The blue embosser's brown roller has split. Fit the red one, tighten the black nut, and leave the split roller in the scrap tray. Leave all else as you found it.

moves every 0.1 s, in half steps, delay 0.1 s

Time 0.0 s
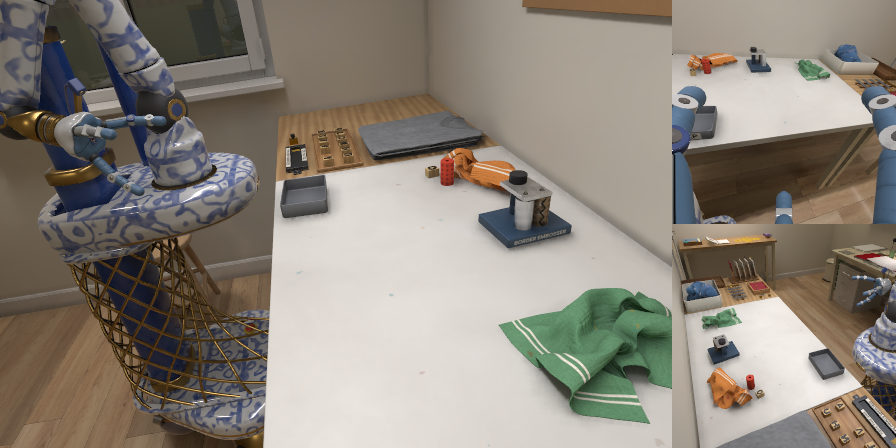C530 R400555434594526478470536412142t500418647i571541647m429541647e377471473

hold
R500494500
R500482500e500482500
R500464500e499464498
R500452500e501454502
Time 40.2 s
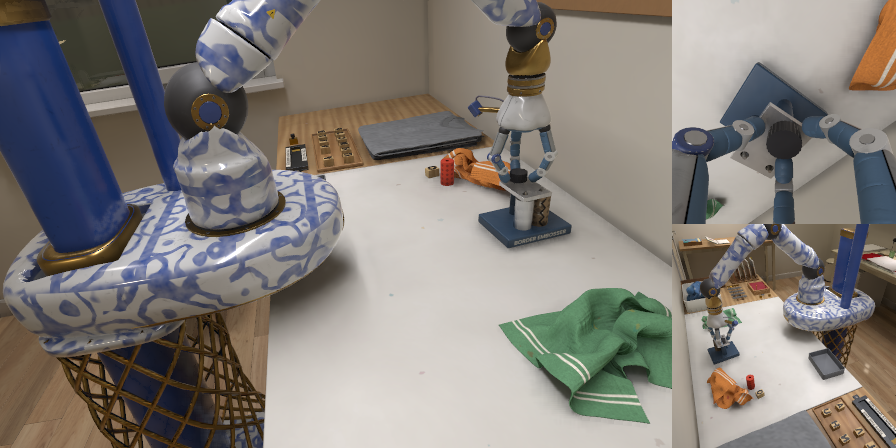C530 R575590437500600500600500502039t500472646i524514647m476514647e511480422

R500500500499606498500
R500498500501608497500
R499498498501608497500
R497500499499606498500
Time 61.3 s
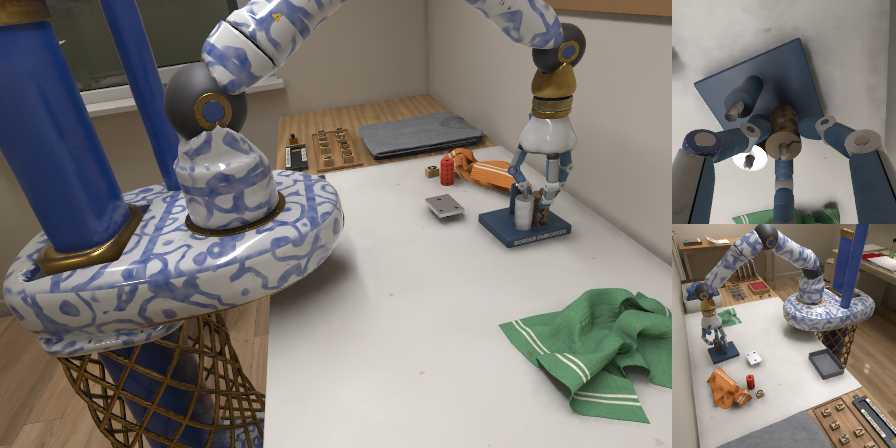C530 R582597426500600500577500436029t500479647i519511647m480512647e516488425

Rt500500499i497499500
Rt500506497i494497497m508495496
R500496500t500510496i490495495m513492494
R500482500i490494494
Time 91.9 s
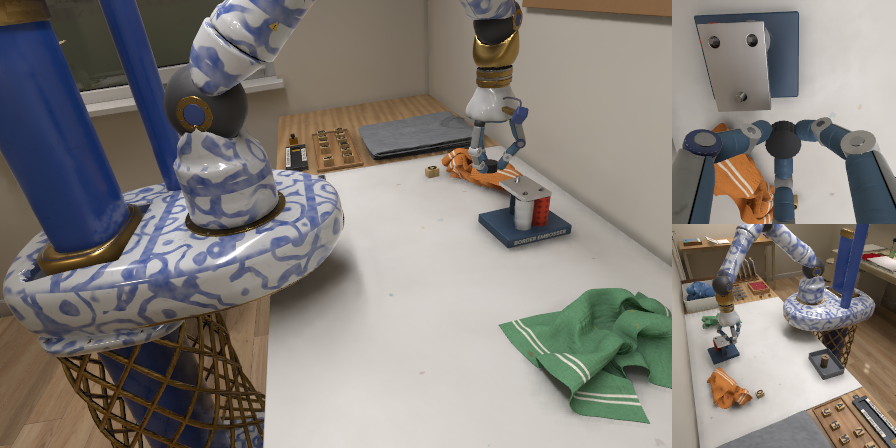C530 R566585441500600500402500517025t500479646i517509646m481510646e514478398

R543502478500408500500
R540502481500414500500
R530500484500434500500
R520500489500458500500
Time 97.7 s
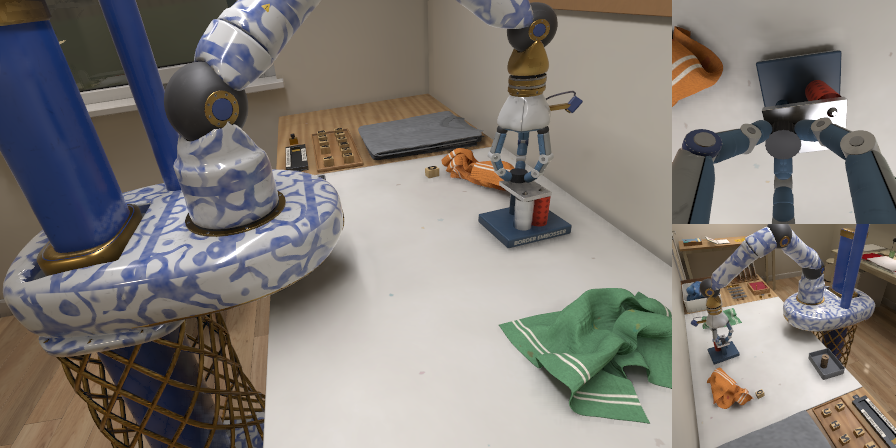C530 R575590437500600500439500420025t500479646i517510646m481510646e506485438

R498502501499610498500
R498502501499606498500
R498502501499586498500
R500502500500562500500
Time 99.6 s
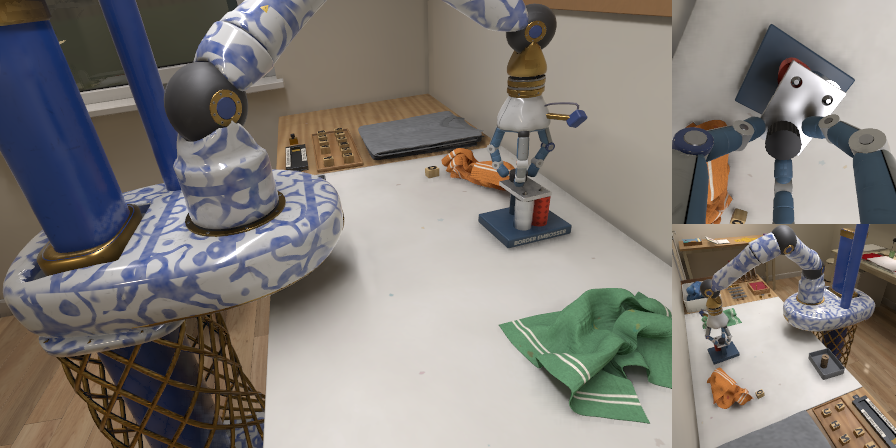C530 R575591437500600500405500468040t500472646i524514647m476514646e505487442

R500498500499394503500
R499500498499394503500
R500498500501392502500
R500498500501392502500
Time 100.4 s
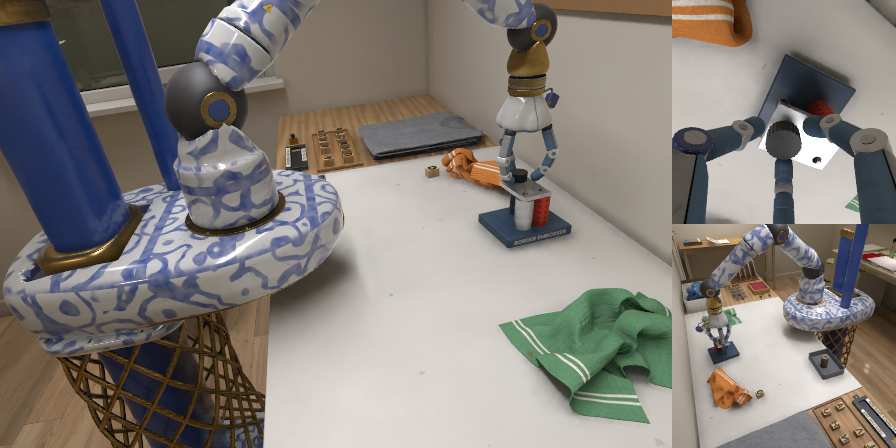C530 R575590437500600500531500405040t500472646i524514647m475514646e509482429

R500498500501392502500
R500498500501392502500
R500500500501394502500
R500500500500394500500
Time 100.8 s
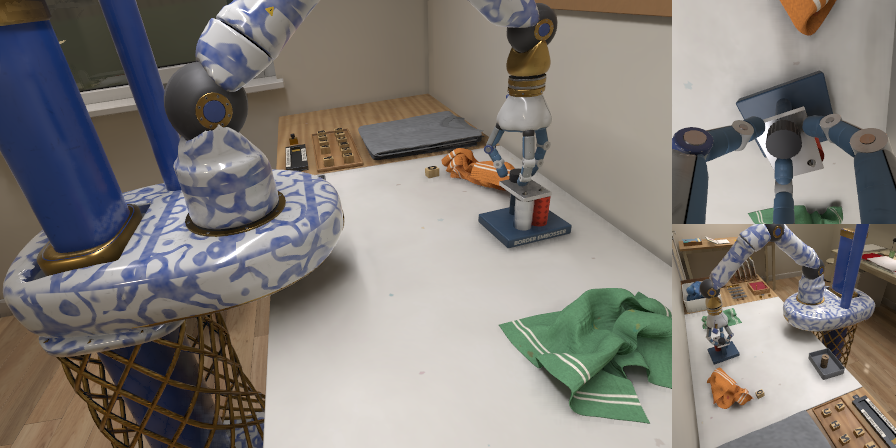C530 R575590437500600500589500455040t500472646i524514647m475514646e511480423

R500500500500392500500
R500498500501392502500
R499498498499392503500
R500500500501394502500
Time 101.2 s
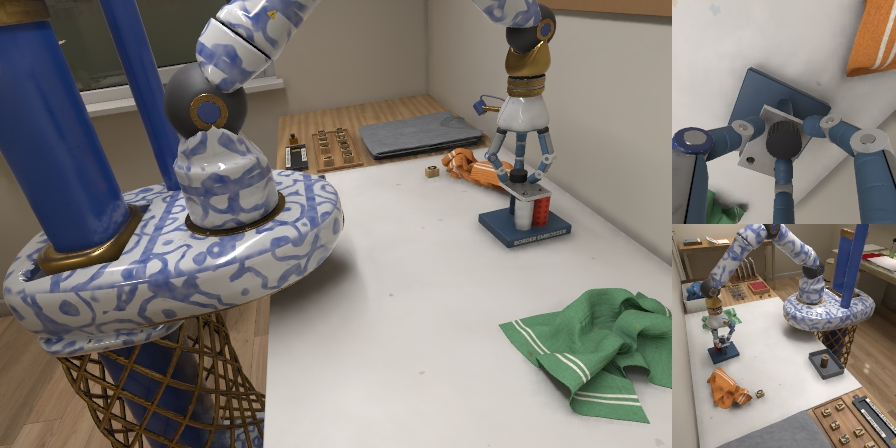C530 R575590436500600500591500541040t500472646i524514647m475514646e513480416

R500500500501394502500
R500500500501392502500
R500498500500392500500
R500498500500394500500e505502477
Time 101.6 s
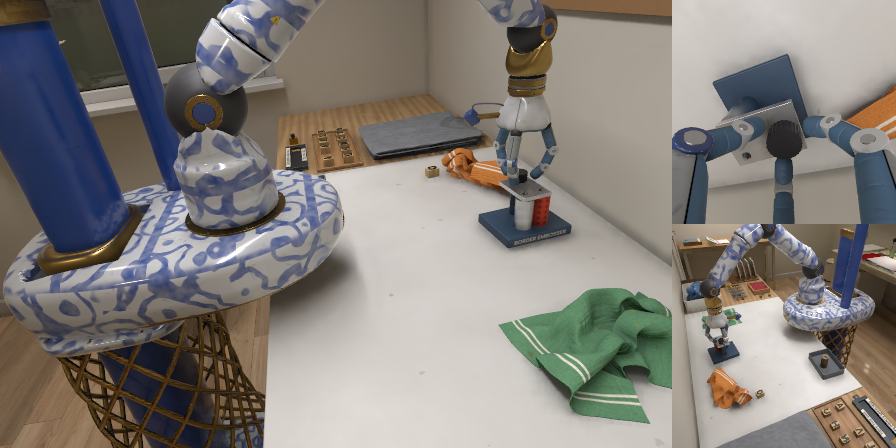C530 R575590437500600500544500590040t500472646i524514647m475514646e515480409

R498500501501392502500
R498500501501392502500
R500500500501394502500
R500500500500392500500
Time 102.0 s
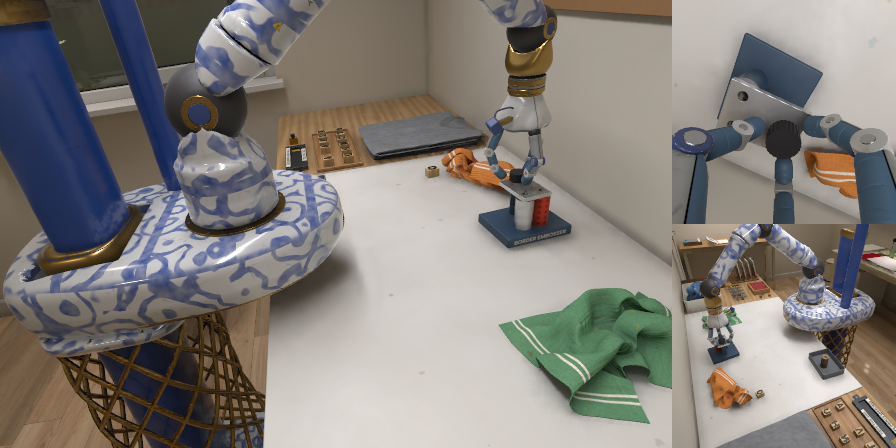C530 R575589436500600500468500595040t500472646i524514647m475514646e517482404

R500500500500392500500
R500498500500394500500
R500498500501394502500
R500500500501392502500
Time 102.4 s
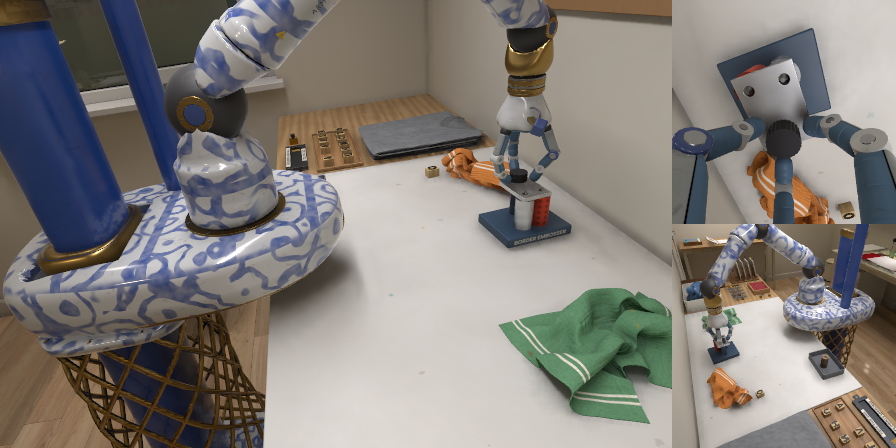C530 R575589437500600500410500544040t500472646i524514647m475514646e519484397

R500500500500392500500
R500500500500396500500
R500498500500414500500
R500500500501438502500
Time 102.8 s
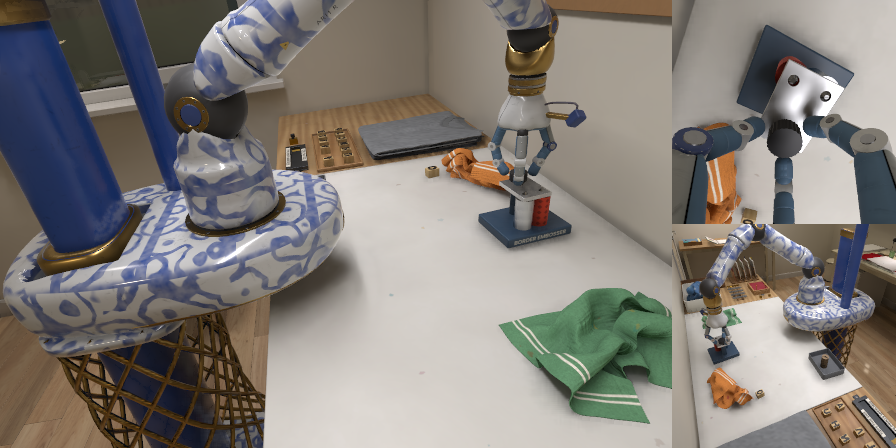C530 R575589436500600500405500470040t500472646i524514647m475514646e521487392

R500500500501466502500
R500500500502488499500
hold
hold
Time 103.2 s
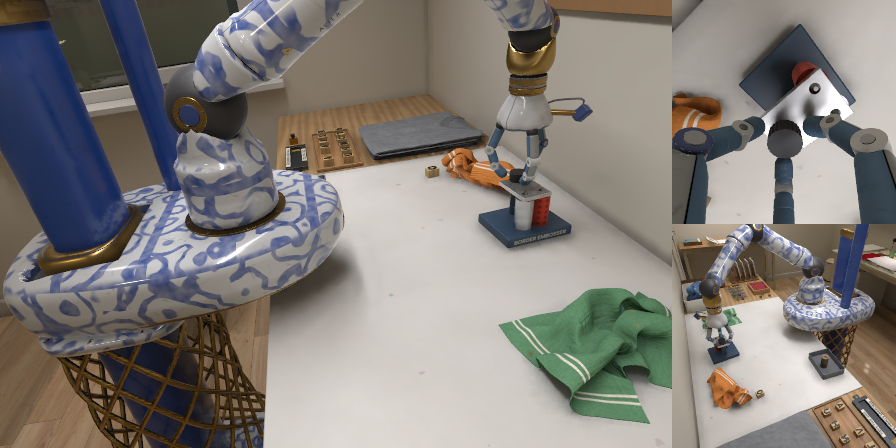C530 R575589436500600500414500450040t500472646i524514647m475514646e521488391

R500500500500502500500t500502500i497498499m502499500
Rt500504500i495497499m504498500
R500498500500504500500i495498500
Rt500504500i496498500m504498500
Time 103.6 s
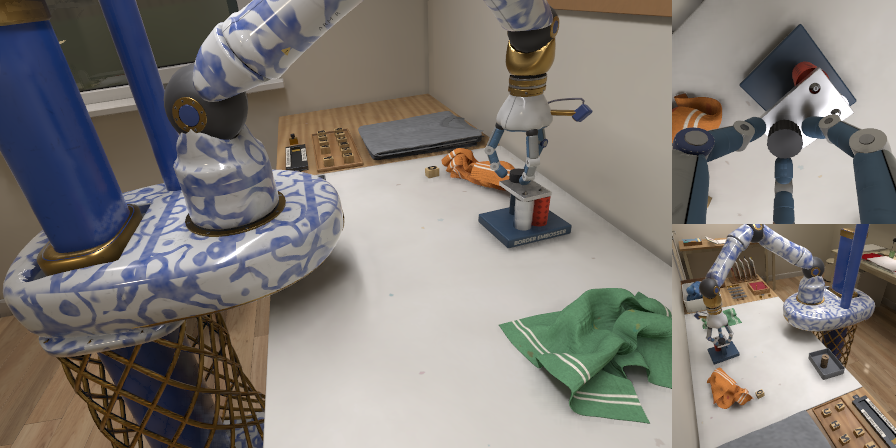C530 R575589436500600501413500451035t500475646i521512646m478513646e521488391

R500500500500508500500t500504500i496498500m504498500
R500500500500514500500t500504500i501500500m504498500
R500500500500530500500t500504500i501500500m504498500
R500500500500548500500t500502499i496498498m503498498
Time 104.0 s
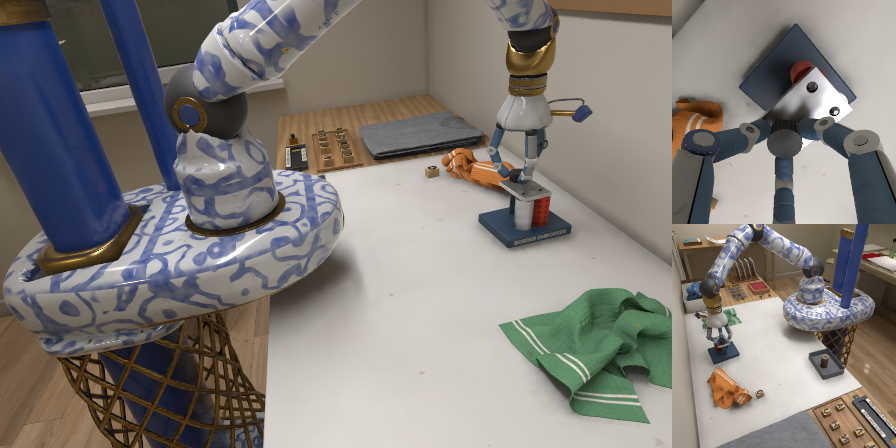C530 R575589436500600501409500458029t500478646i521511647m481512647e521487392

R499500498498576501500t500506497i488494495m508494495
R499500498498596501500t500508496i485493493m510492494
R500500500499604498500t500509496m511493494
R500500500499608498500t500510496i485493494m513492494
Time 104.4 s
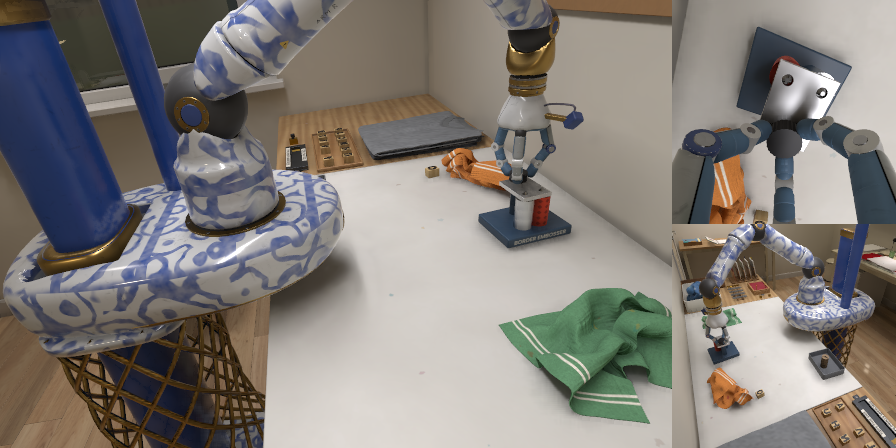C530 R575589436500600500403500524026t500479646i519510646m482510646e519485397

R500500500500608500500t500511495i484492493m514492493
R500500500500608500500t500512495i484491492m515491492
R500500500499608498500
R500500500499608498500
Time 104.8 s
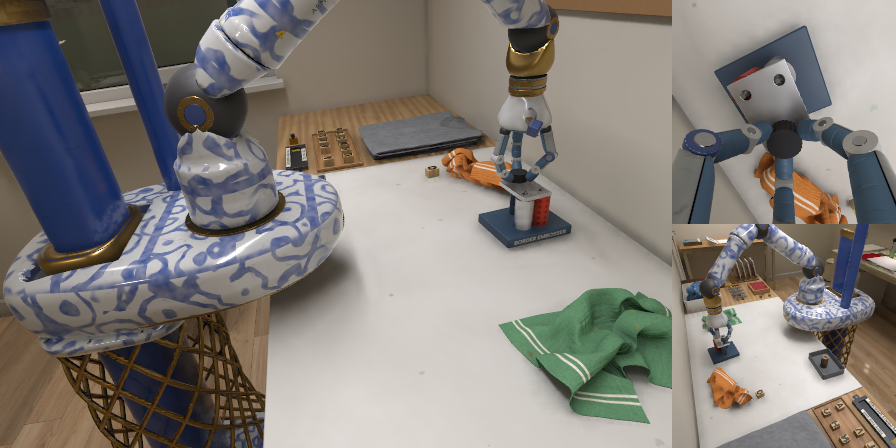C530 R575589436500600500441500581026t500479646i518510646m482510646e517482403

R500500500500606500500
R500500500500608500500
R500500500499608498500
R500500500499606498500
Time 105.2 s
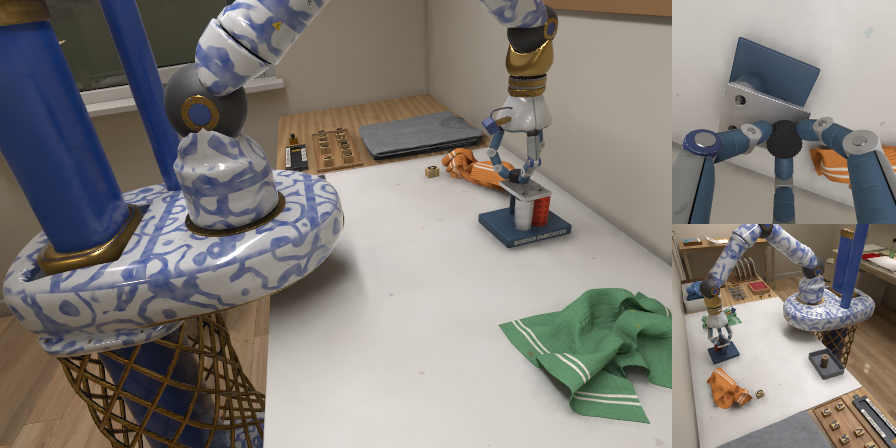C530 R575590436500600500526500597026t500479646i519510646m482510646e515480409

R500500500500606500500
R500500500500608500500
R500500500499608498500
R500500500499608498500
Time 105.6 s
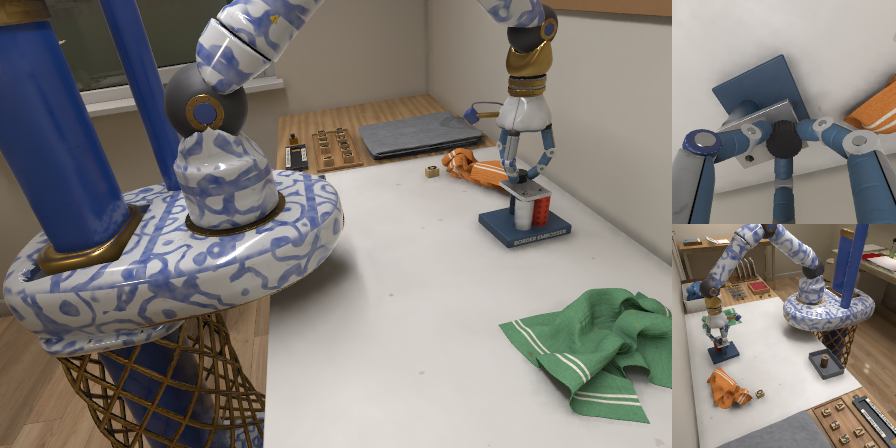C530 R575590437500600500581500559026t500479646i518510646m482510646e513480416

R500500500499608498500
R500500500499608498500
R500500500499608498500
R499500498499608498500
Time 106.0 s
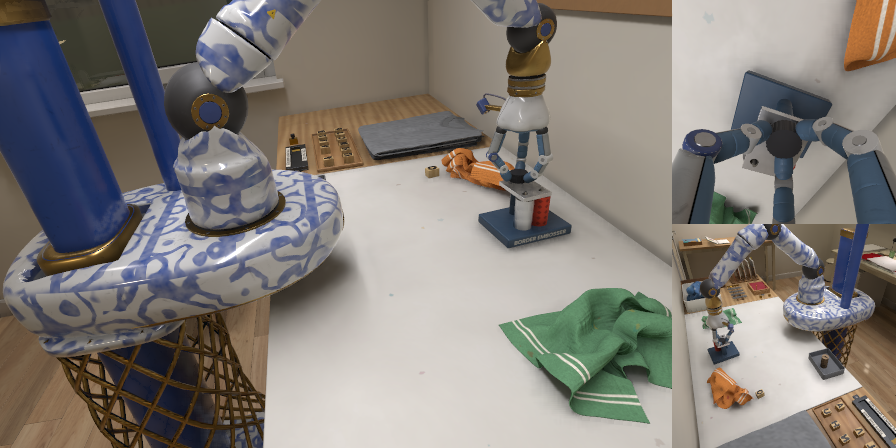C530 R575590437500600500599500484026t500479646i518510646m482510646e511480422

R500500500499608498500
R500500500499606498500
R500500500499606498500
R499500498499608498500
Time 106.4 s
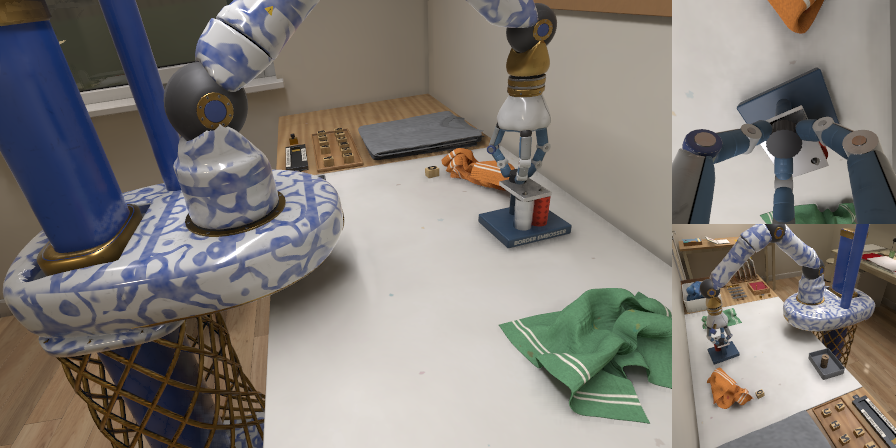C530 R575590437500600500558500419026t500479646i518510646m482510646e509482429

R499500498499608498500
R499500498499608498500
R499500498499608498500
R500500500499608498500
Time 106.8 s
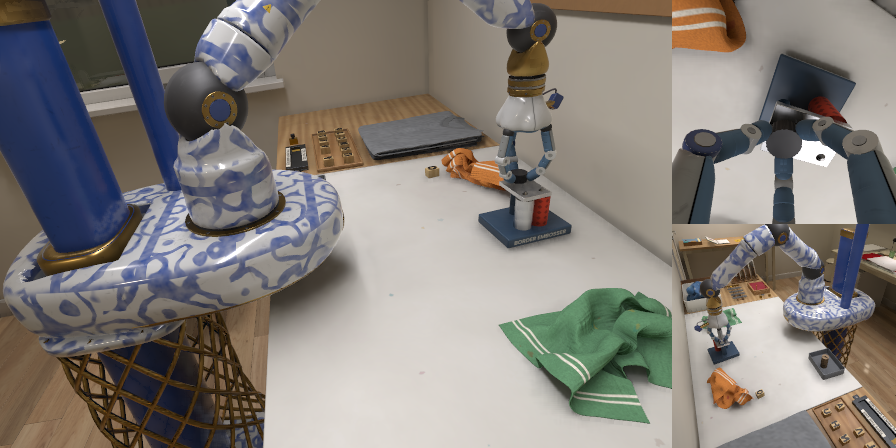C530 R575590437500600500483500401026t500479646i518510646m482510646e507484435

R500500500499606498500
R500500500499606498500
R499500498499608498500
R499500498499604498500
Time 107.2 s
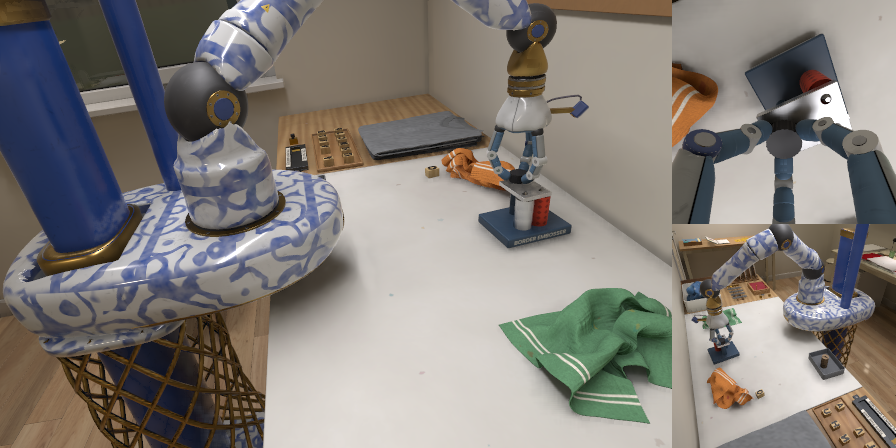C530 R575590437500600500418500442026t500479646i518510646m482510646e506487441

R500500500499586498500
R500500500499562498500m515492493
R500500500500534500500
R500500500500512500500t500510496i487493494m512494495
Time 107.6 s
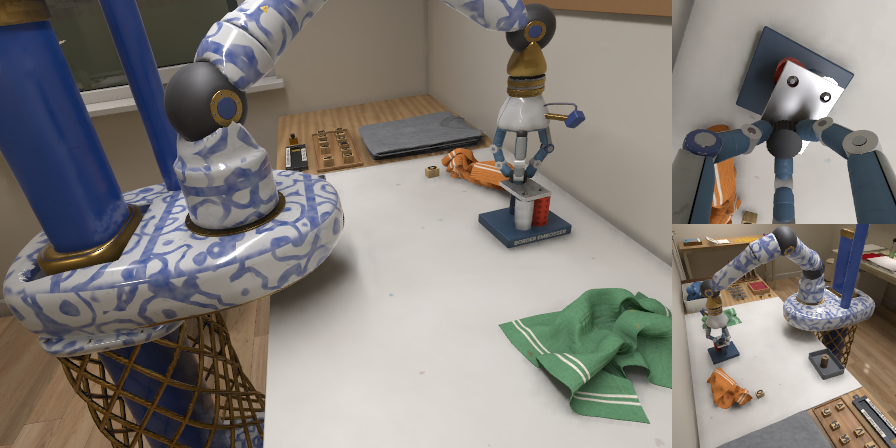C530 R575591437500600500400500496026t500479646i518510646m482510646e505489445

Rt500508496i489494495m510495496
hold
Rt500506498i492495497m508496497
R499500498500498500500t500502499i497498499m503499499
R499500498500496500500t500499500i501500500m499500500
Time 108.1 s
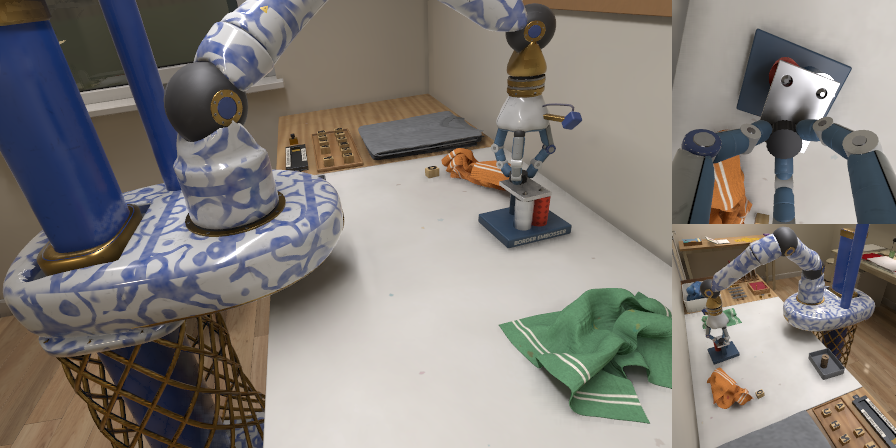C530 R575591437500600500400500497026t500479646i519510646m482511646e504489445

R500500500500496500500t500499500i501501500m499501500
R500500500500492500500t500499500i502501500m499501500
R500500500500474500500t500498500i502501500m498501500
R499500498500452500500t500496500i503502500m497502500
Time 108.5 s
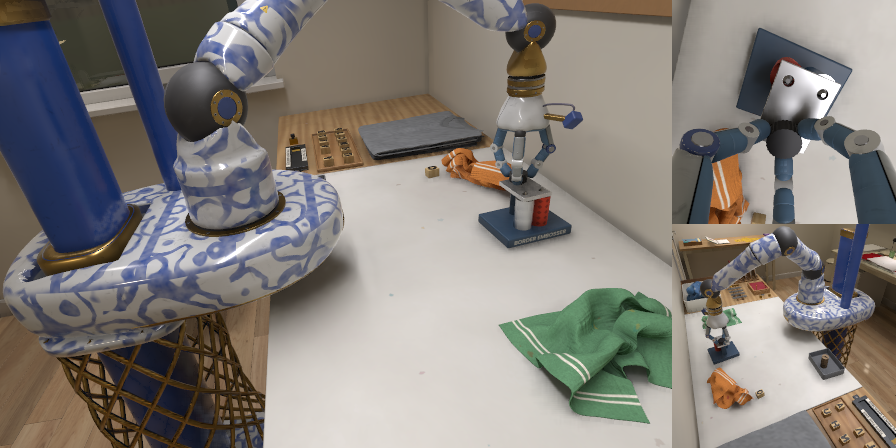C530 R575591437500600500400500491030t500477646i520512647m480511646e505488444

R499500498501426502500
R500500500499404503500i502502500
R500498500499394503500t500498500i502501500m498501500
R500498500501392502500
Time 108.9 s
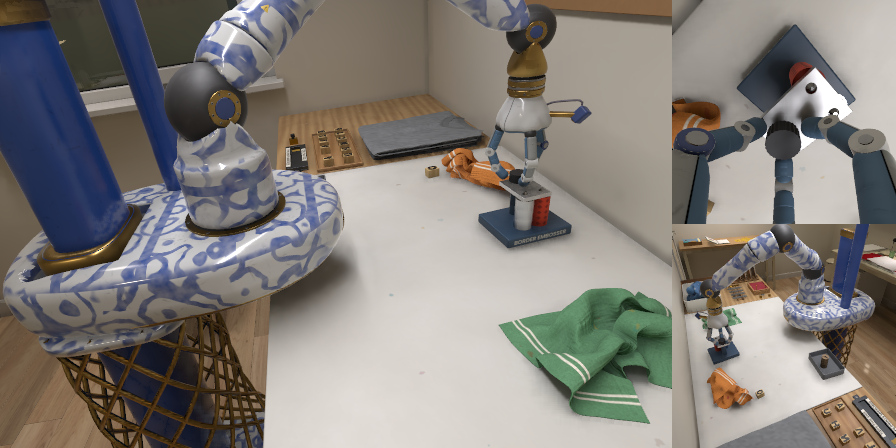C530 R575591437500600500422500438037t500473646i523513647m477513646e506485439

R502498499501392502500
R500500500501392502500
R500500500501392502500
R500498500501392502500
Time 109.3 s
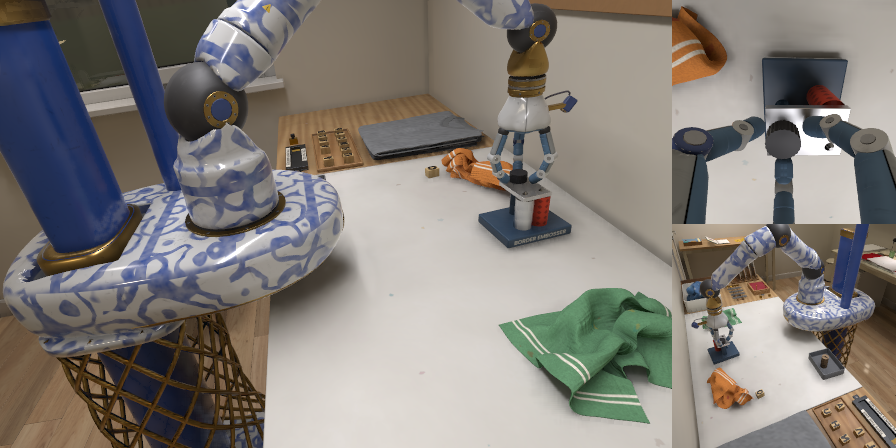C530 R575590437500600500490500401040t500472646i524514647m476514646e508483432

R500498500501392502500
R500500500501394502500
R500500500501392502500
R499500498501392502500
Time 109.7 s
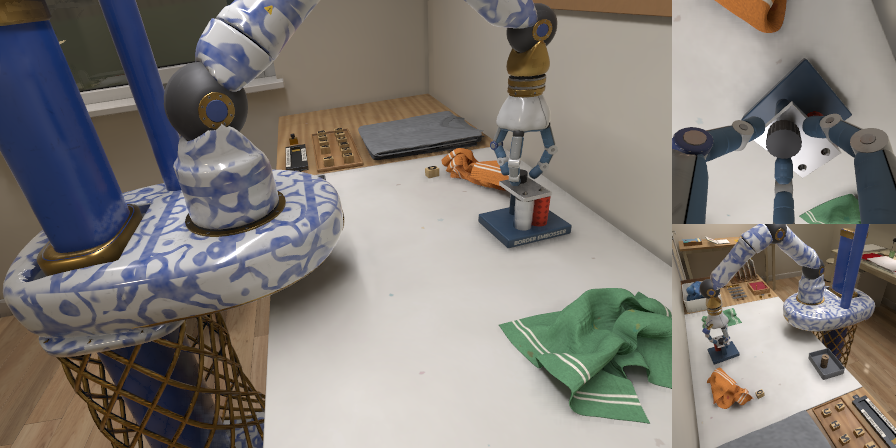C530 R575590437500600500571500429040t500472646i524514647m476514646e510481426

R499498498501392502500
R500498500501392502500
R500498500500392500500
R500500500500392500500
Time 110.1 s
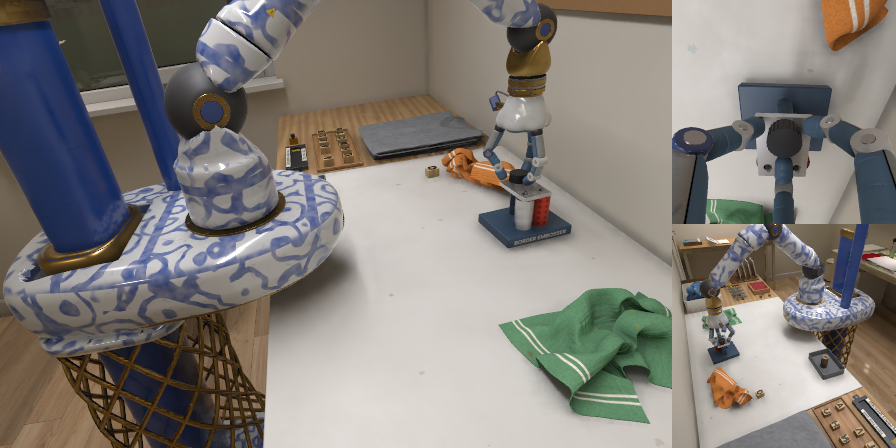C530 R575590437500600500600500501040t500472646i524514647m476514646e512480419

R500500500501392502500
R500500500499392503500
R500500500501394502500
R500498500501392502500e507502477
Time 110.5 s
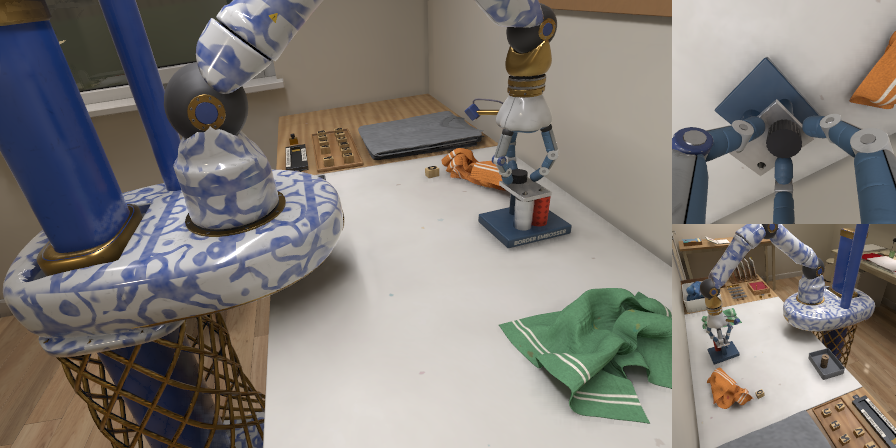C530 R575590437500600500576500565040t500472646i524514647m476514646e514480413

R500498500501392502500
R500500500500392500500
R500500500500394500500
R500500500501392502500
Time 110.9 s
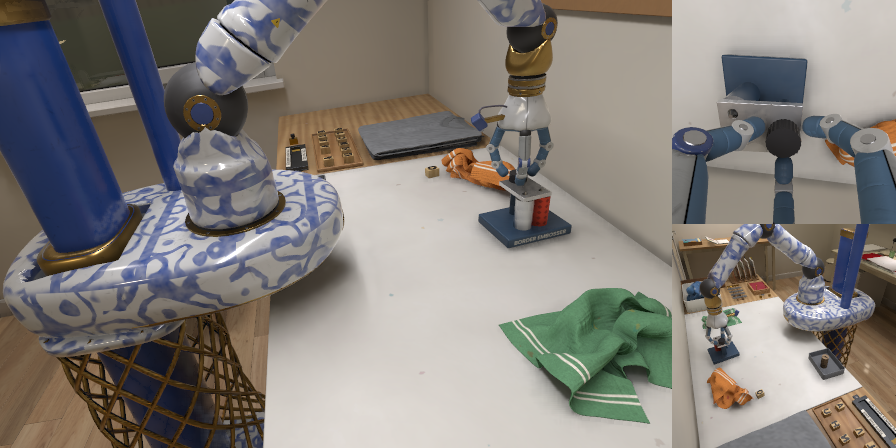C530 R575590436501600500508500600040t500472646i524514647m476514646e515481407

R500500500501392502500
R500500500500392500500
R500498500500392500500
R498498501501392502500
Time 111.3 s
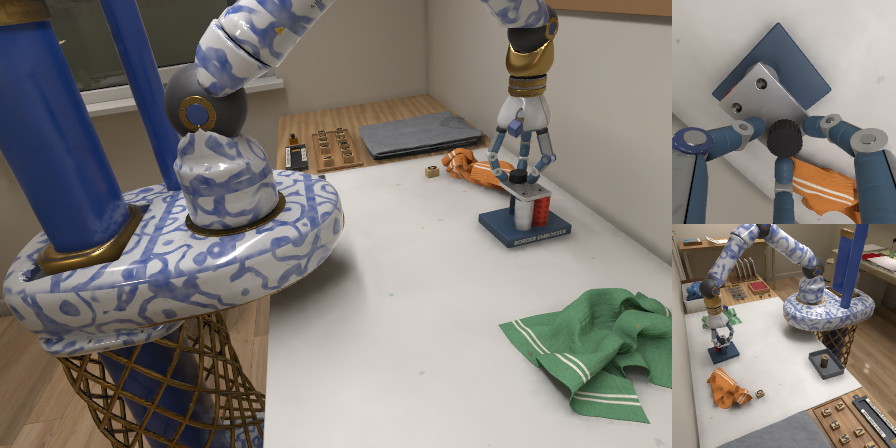C530 R575589437501600500434500575040t500472646i524514647m476514646e518483401

R500500500501392502500
R500500500500392500500
R500498500500392500500
R500498500500396500500
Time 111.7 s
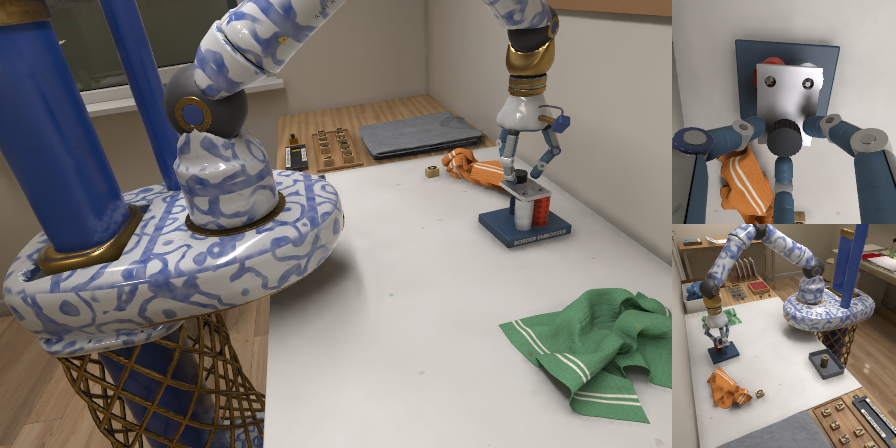C530 R575589436500600500400500506040t500472646i524514647m476514646e520486395

R500500500501414502500
R500500500501438502500
R500498500500466500500
hold
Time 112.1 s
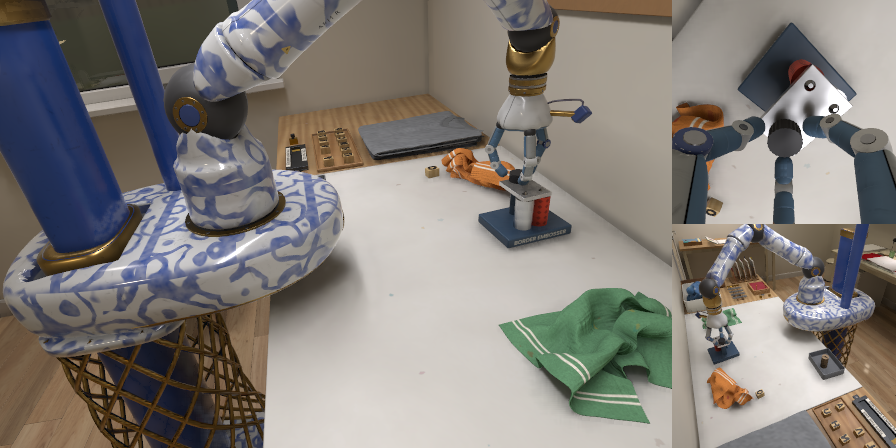C530 R576589436500600500412500452040t500472646i524514647m476514646e521488391

hold
hold
Rt500504500i496498500m504498500
R500500500500502500500
R500500500500504500500i496498500
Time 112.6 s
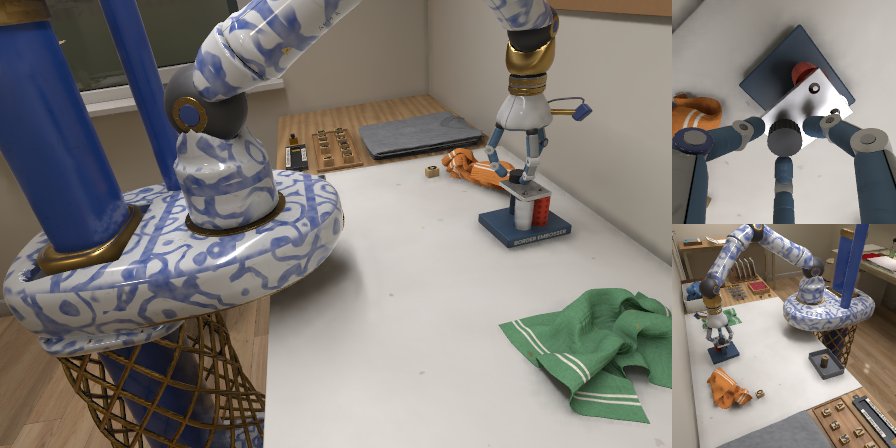C530 R575589436500600500413500450036t500474646i523513647m477513646e521488391

Rt500504500i496498500m504498500
R500500500500508500500t500504500i496498500m504498500
R500500500500514500500i499500500m504498500
R500500500500530500500t500499500i498499499m501499499
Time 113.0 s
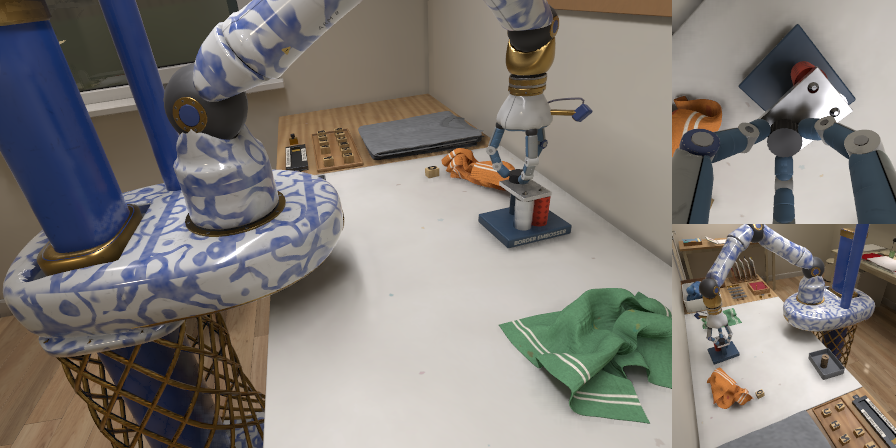C530 R575589436500600500411500455029t500478646i520511647m480512647e521488392

R500500500500548500500t500504498i491496496m507495496
R499500498500574500500t500509496i485492493m513492493
R500500500499596498500t500513494i482491491m516490491
R500500500499606498500t500512495m516490492
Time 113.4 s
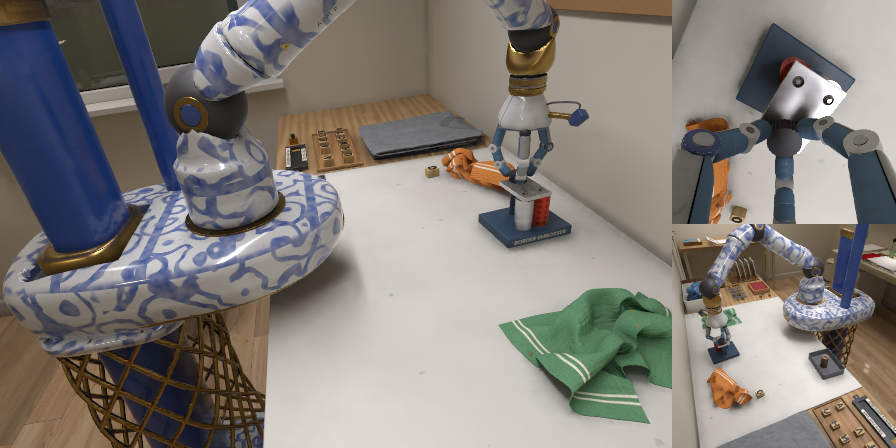C530 R575589436500600500400500505026t500479646i519510646m482511646e520485395

R500500500499608498500
R500500500500608500500
R500500500500608500500
R500500500499608498500i484492492
